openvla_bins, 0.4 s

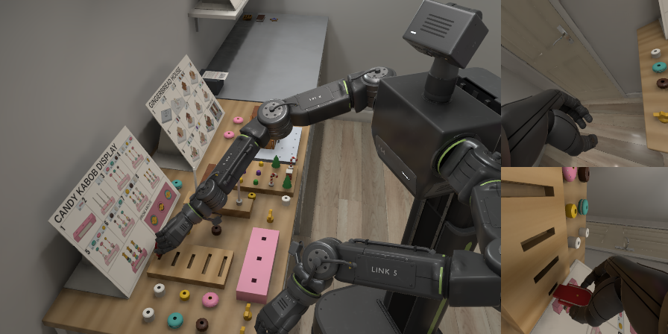R -252 216 1184, -76 40 51, -20 60 -77, 17, tips 13 19 104, 13 60 106, 5 36 56, -8 34 50, -18 33 45. L 46 324 832, 1 79 62, 86 -33 40, 17, tips 13 -25 104, 20 -55 105, 5 -54 105, -8 -34 56, -18 -33 50. Base. Camera 969, -1 -79 -62

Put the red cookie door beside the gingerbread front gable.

126 83 93 108 172 114 6 128 128 128 128 128 128 128 128 126 128 128 127 128 128 127 128 128 128 128 128 128 57 128 128 128 128 128 128 128 128 128 128 128 128 128 128 128 128 128 128
